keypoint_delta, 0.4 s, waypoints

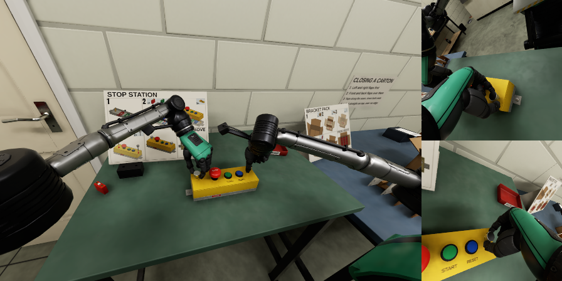R 156 339 378, 0 100 0, 40 0 92, 9, tips 15 31 125, 15 66 126, 7 43 74, -10 40 66, -21 39 59. L -29 340 336, 0 100 0, -83 0 56, 10, tips 15 -29 124, 15 -65 126, 6 -43 74, -10 -40 66, -21 -39 59. Base. Camera 1298, 3 53 85, 100 -5 0

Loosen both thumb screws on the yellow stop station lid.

R500500500507500507494500493t502525491i505475490m500500496r500500496l500500497 L500500500506501491492501509t501485495i503518494m500500498r500500498l500499498 B500500500
